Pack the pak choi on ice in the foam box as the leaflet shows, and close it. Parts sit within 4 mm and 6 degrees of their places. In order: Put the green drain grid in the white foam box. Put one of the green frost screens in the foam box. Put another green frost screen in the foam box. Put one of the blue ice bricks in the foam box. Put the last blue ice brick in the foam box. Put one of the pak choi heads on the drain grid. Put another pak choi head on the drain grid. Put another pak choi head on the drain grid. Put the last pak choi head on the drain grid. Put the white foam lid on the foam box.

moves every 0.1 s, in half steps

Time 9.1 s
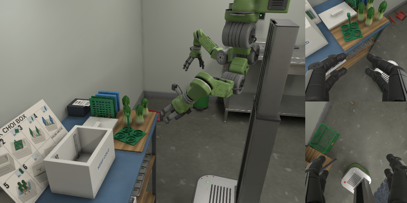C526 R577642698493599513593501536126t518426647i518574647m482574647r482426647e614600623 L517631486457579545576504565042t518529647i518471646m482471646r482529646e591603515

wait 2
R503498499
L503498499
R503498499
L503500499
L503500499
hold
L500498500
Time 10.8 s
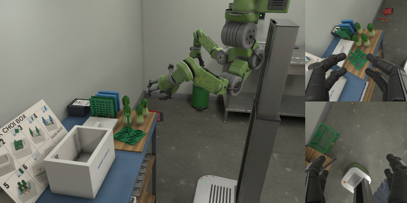C526 R577642698494599513593501537126t518426647i518574647m482574647r482426647e614600623 L499608509453563562586548517042t518529647i518471646m482471646r482529646e586602511

L463372646494578576500e466490489
L485398642504560552500e473496498
Re500500500 L500462616517520499500e487506506
L508520591524488451500
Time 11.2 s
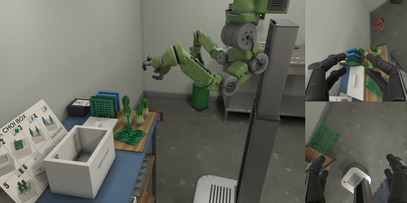C526 R577642698494599513593501537126t518426647i518574647m482574647r482426647e614600623 L496593537463550578577563496042t518529647i518471646m482471646r482529646e581602510

L511544581525472430500
L518550581520466425500
L523552583519464422500
L528552583517462421500
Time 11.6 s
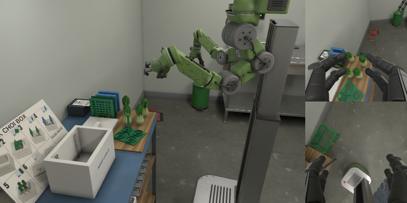C526 R577642699493599513593501536126t518426647i518574647m482574647r482426647e614600623 L498600549470555578594531515042t518529647i518471646m482471646r482529646e584601513

L501500496501498498500
hold
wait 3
L503498499
hold
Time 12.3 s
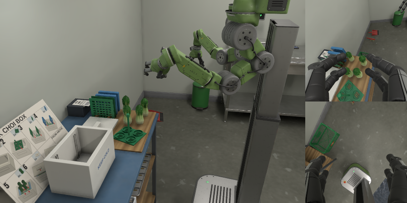C526 R577642698493599513593501536126t518426647i518574647m482574647r482426647e614600623 L498600549470555578594530515042t518529647i518471646m482471646r482529646e584601513

hold
L490500499501494498500t500495500i500504500m500504500r500496500e492508499
L475498498501486496500i500505500m500505500r500495500
L458496499502478492500t500499500i500501500m500501500r500499500
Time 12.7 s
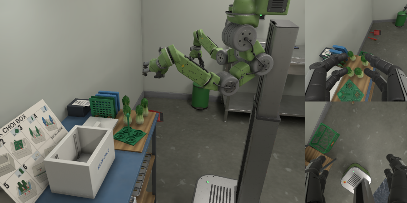C526 R577642698493599514593501537126t518426647i518574647m482574647r482426647e614601623 L494600549466555576593528521035t518525647i518474646m482474646r482526646e583602513

L448498500503472490500t500493498i500509498m500509498r500491498
L442500498501468490500t500499500i500502500m500502500r500498500
L441500495502464488500t500495499i500505499m500505499r500495499
L441500494502464488500t500502501i500498501m500498501r500502501
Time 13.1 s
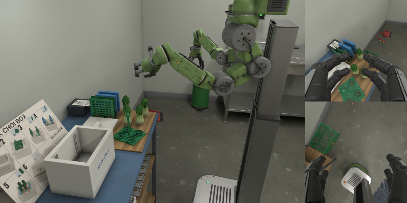C526 R577642698493599513593501537126t518426647i518574647m482574647r482426647e614601623 L481600548454558568588519543027t518522646i518478646m482478646r482522646e577602513

L444502492502464488500
L448504492501464490500
L451506490501464490500t500501500
L454508492502464488500
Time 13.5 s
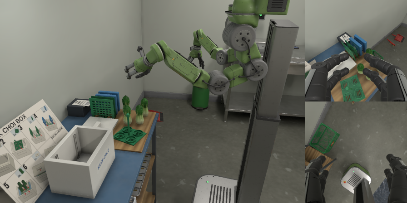C526 R577642698493599513593501537126t518426647i518574647m482574647r482426647e614601623 L470601547444561556577512563031t518524647i518477646m482477646r482523646e572601513

L457510490500464487500
L459514489500464487500
L464516488499464489500
L468520488499464489500
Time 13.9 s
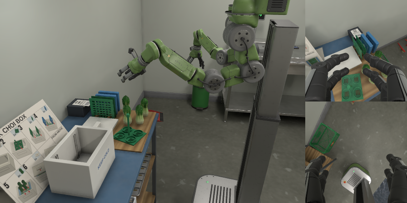C526 R577642698493599513593501537126t518426647i518574647m482574647r482426647e614601623 L461605544438567541559506580031t518524647i518477647m482477647r482523647e568600515

L473522487499464489500
L476526488500464487500
L479530487500464487500
L485534489499466489500
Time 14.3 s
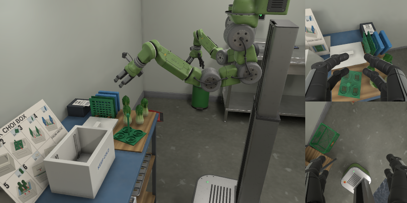C526 R577642698493599513593501537126t518426647i518574647m482574647r482426647e614601623 L456611541436573525537501593031t518524647i518477647m482477647r482523647e565599517

L489532490499470491500
L494526494499478491500
L497518495498484493500
L499510496499490497500
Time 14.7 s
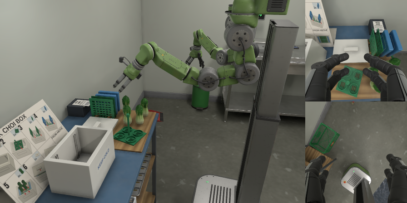C526 R577642698493599513593501537126t518426647i518574647m482574647r482426647e614601623 L454616540437577514523500597031t518524647i518477647m482477647r482523647e563599519

L501504496
hold
hold
hold
L504500499 B501501500
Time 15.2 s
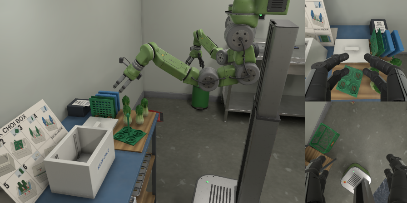C526 R577642698493599513593501537126t518426647i518574647m482574647r482426647e614601623 L454617540437577514522501598031t518524647i518477647m482477647r482523647e563599519

L508500501 B502502500
L510498501 B503503500
L510498503 B504503500
L513500504 B505504500
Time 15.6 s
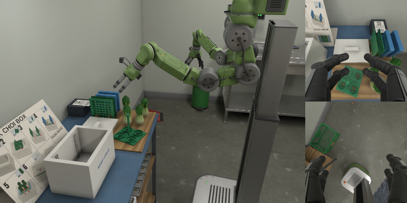C526 R575642698493599513593501537126t518426647i518574647m482574647r482426647e612601623 L454616540437576514522501598031t518524647i518477647m482477647r482523647e563599518

L517500506 B506505500
L519500506 B507506500
L520498504 B508507500
L523500505 B509507500
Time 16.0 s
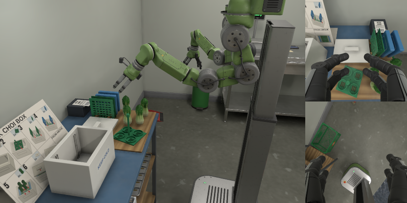C526 R571642696493599513593501537126t518426647i518574647m482574647r482426647e608601621 L454616540437576513522501598031t518524647i518477647m482477647r482523647e562600517

L525498508 B509507500
L526500511 B510508500
L528500511 B511509500
L529498509 B511510500
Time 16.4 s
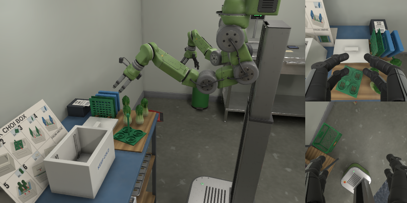C526 R566642694493599513593501537126t518426647i518574647m482574647r482426647e603601619 L454617540437576513522501598031t518524647i518477647m482477647r482523647e561600514

L529498509 B511510500
L530500510 B512510500
L532500510 B512510500
L532500512 B512510500
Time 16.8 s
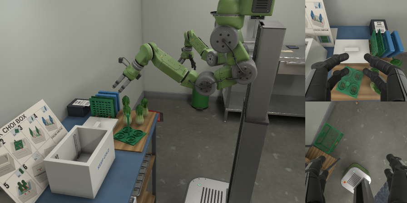C526 R559642691494599513593501536126t518426647i518574647m482574647r482426647e597601616 L453617540437576514522501598031t518524647i518477647m482477647r482523647e560601511

L532500512 B512510501
L534498513 B513510501
L532498512 B513511500
L532500512 B512511500
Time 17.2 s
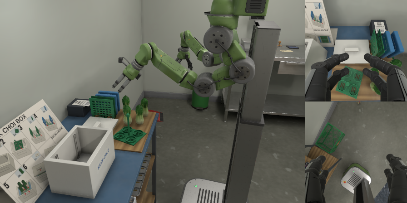C526 R552642689493599513593501537126t518426647i518574647m482574647r482426647e590601614 L453616540437576513522501598031t518524647i518477647m482477647r482523647e558601508

L530500510 B511510500
L530498510 B511509500
L530498512 B511509500
L530500512 B511509500
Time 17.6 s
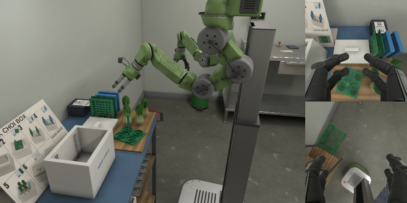C526 R546642686493599513593501537126t518426647i518574647m482574647r482426647e583601611 L453616540437576513522501598031t518524647i518477647m482477647r482523647e556602504

L526500511 B511509500
L524500510 B510508500
L523498507 B509507500
L523498505 B508507500
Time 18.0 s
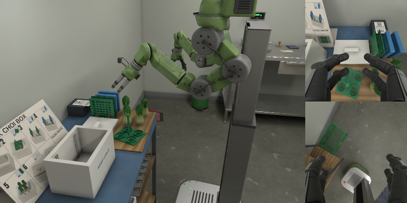C526 R540642684494599513593501537126t518426647i518574647m482574647r482426647e578601609 L452617540437576513522501598031t518524647i518477647m482477647r482523647e554602500

L522498505 B507506500
L519500506 B506505500
L517500506 B505504500
L513498504 B504504500
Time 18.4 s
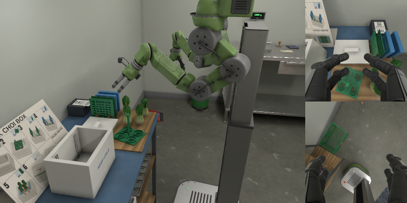C526 R537642683493599513593501537126t518426647i518574647m482574647r482426647e575601608 L452617541437576513522501598031t518524647i518477647m482477647r482523647e553602498

L510498503 B503503500
B502502500
L504500499 B502501500
hold
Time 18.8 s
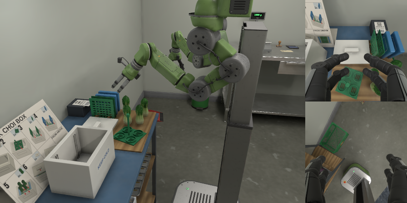C526 R536642682493599513593501537126t518426647i518574647m482574647r482426647e573601607 L452617540437576513522501598031t518524647i518477647m482477647r482523647e552601497

hold
hold
hold
hold
L508510490
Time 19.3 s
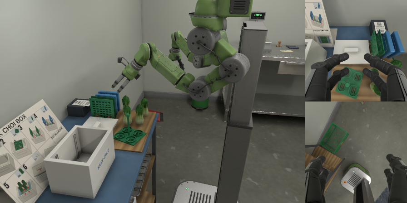C526 R536642682493599513593501537126t518426647i518574647m482574647r482426647e573601607 L452617541437576513522501598031t518524647i518477647m482477647r482523647e552601497

L516526482
L524550472
L529568467
L532574466
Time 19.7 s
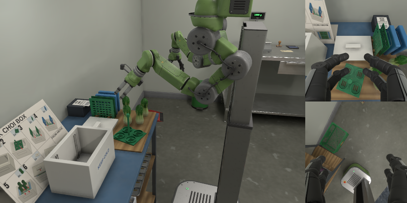C526 R536642682493599513593501537126t518426647i518574647m482574647r482426647e573601607 L456626536437577513522501598031t518524647i518477647m482477647r482523647e559604493

L529572467502502501500
L523556474
L517538480
L510518489
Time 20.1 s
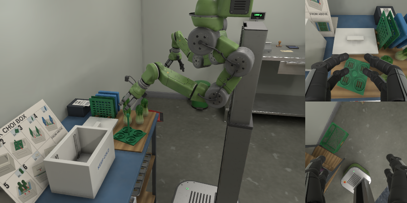C526 R536642682493599513593501537126t518426647i518574647m482574647r482426647e573601607 L461638531437576515523500597031t518524647i518477647m482477647r482523647e568606489

L504506495
Le483556507
hold
hold
Le483556507
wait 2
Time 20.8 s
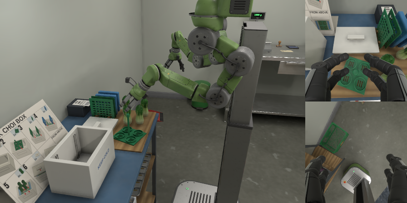C526 R536642682493599513593501537126t518426647i518574647m482574647r482426647e573601607 L461639530437576515523500597031t518524647i518477647m482477647r482523647e569606489

L500514500
L500530500
L501538498
L501538498
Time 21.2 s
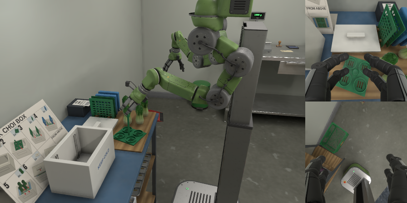C526 R536642682493599513593501537126t518426647i518574647m482574647r482426647e573601607 L461645530437576515522500597031t518524647i518477647m482477647r482523647e569607489

L503534499
L503530499
L503518499
L501506498500498500500
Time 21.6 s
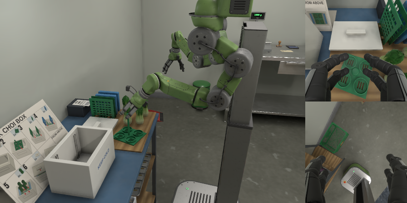C526 R536642682493599513593501537126t518426647i518574647m482574647r482426647e573601607 L461650531437576515522500597031t518524647i518477647m482477647r482523647e570608488

hold
hold
Lm500506501r500494501
Lm500511497r500489497
hold
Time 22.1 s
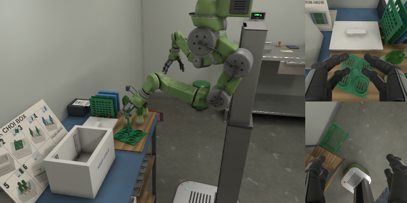C526 R536642682493599513593501537126t518426647i518574647m482574647r482426647e573601607 L461650531437576514522500598031t518524647i518477647m482481647r482519647e570608488

Lm500511496r500489496
Lm500510496r500490496
Lm500510496r500490496
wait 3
L503490499
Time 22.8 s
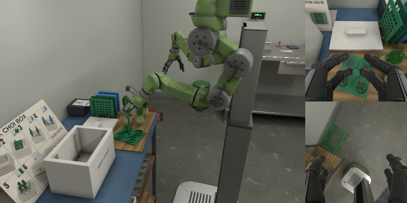C526 R536642682493599513593501537126t518426647i518574647m482574647r482426647e573601607 L461650531437576514522500598031t518524647i518477647m482485645r482514644e570609488

L501480498e497502501
L501460498
L501440498
L503434499
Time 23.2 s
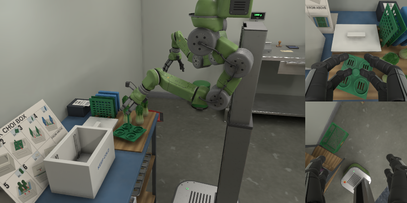C526 R536642682493599513593501537126t518426647i518574647m482574647r482426647e573601607 L461643530437576514522500598031t518524647i518477647m482485645r482514644e569608489

L503440499
L503462499
L501484498
hold
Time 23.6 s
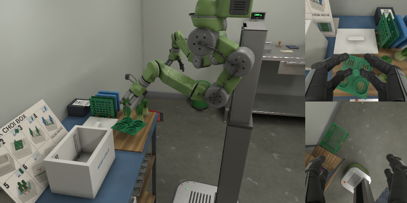C526 R536642682493599513593501537126t518426647i518574647m482574647r482426647e573601607 L461634531437576514522500598031t518524647i518477647m482485645r482514644e568606489

hold
hold
hold
L497496501
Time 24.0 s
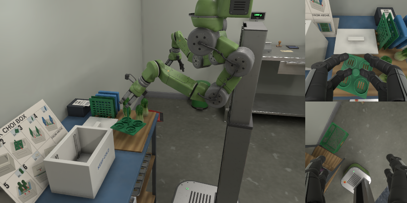C526 R536642682493599513593501537126t518426647i518574647m482574647r482426647e573601607 L461635530437576514522500598031t518524647i518477647m482485645r482514644e568606489

L491492503e485508508
L478486510
L466478514
L448470519
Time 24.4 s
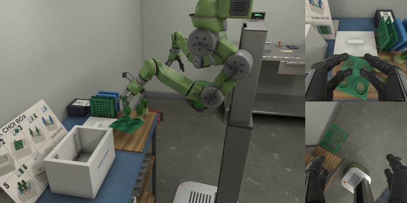C526 R536641682493599513593501537126t518426647i518574647m482574647r482426647e573601607 L457632533437576514522500598031t518524647i518477647m482485645r482514644e562607492

L432464520500498500500
L420458520
L412454518500496500500
L409452508500496500500
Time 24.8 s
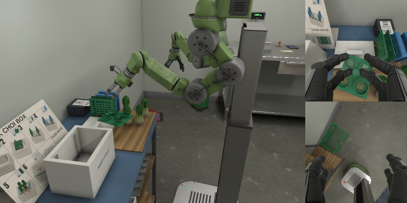C526 R536642682493599513593501537126t518426647i518574647m482574647r482426647e573601607 L440624537437577513520500598031t518524647i518477647m482485645r482514644e545605500

L409450496500494500500
L414448479501494503500
L419450463501492503500
L429452446500490500500
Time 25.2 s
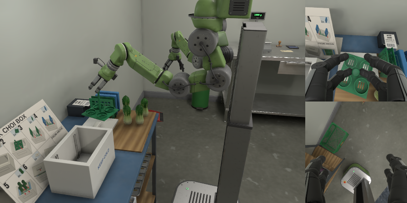C526 R536642682493599513593501537126t518426647i518574647m482574647r482426647e573601607 L422614534437577510516500599031t518524647i518477647m482485645r482514644e528599505

L441454430500490500500
L456460416499488502500
L468466405499488502500
L482470400499488502500
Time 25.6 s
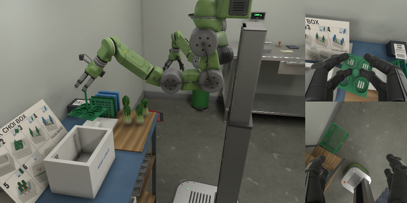C526 R536642682493599513593501537126t518426647i518574647m482574647r482426647e573601607 L411606517436577505508500600031t518524647i518477647m482485645r482514644e518594503

L494474395499488502500
L503480394500490500500
L509488394500490500500
L516492394500490500500
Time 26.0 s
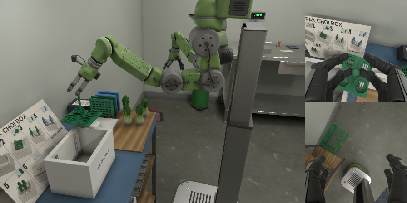C526 R536642682493599513593501537126t518426647i518574647m482574647r482426647e573601607 L410602495436577501501500600031t518524647i518477647m482485645r482514644e518592497

L522498394500490500500
L526502395500490500500
L528508400498490499500
L527512410497492501500
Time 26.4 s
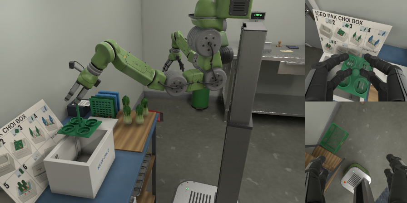C526 R536642682493599513593501537126t518426647i518574647m482574647r482426647e573601607 L415603474436577496494499600031t518524647i518477647m482485645r482514644e521593491

L526516420498492499500
L522514438500494500500
L517512455500496500500
L511510472
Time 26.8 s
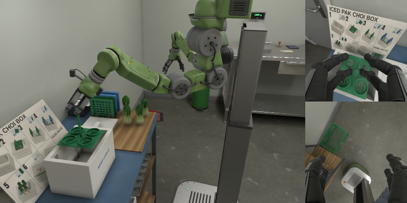C526 R536641682493599513593501537126t518426647i518574647m482574647r482426647e573601607 L419606460436577494490500599031t518524647i518477647m482485645r482514644e523594488

L507506483498498499500
hold
hold
hold
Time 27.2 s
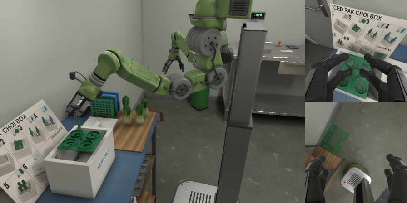C526 R536642682493599513593501537126t518426647i518574647m482574647r482426647e573601607 L420607458436577493489500599031t518524647i518477647m482485645r482514644e523595487

hold
hold
L504496501
hold
